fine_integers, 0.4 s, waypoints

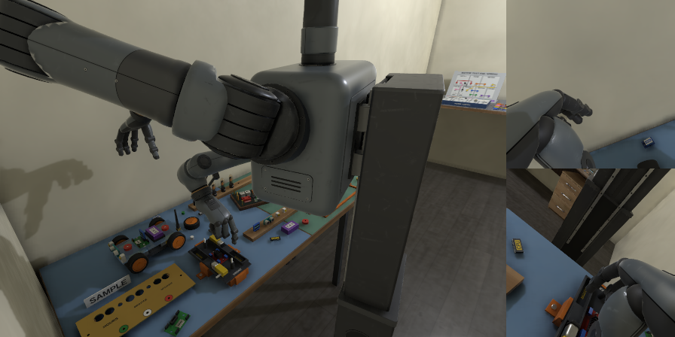R 325 -2 81, 0 0 -100, -97 23 0, 46, tips 16 4 124, 27 89 125, 6 44 74, -13 40 66. L 588 28 328, 0 0 -100, -100 0 0, 96, tips 17 13 122, 29 -106 123, 6 -107 125, -18 -107 121. Base. Camera -131 533 632, 48 -77 -42, -86 -51 -4
32499,-207,8076,-19441,24631,1,4555,1628,422,12410,2739,8882,12515,560,4372,7435,-1310,4009,6642,58770,2832,32758,-22222,22206,5,9600,1687,1263,12196,2906,-10597,12349,560,-10688,12460,-1799,-10703,12099,0,0,0

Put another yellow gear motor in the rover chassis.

32489,-201,8039,-19451,24632,11,5109,1677,-36,12310,2789,9432,12515,560,4622,8735,-1327,4007,6653,58751,2834,32711,-22220,22209,9,9600,1684,1263,12196,2906,-10596,12349,560,-10688,12460,-1799,-10703,12098,-3,0,-2
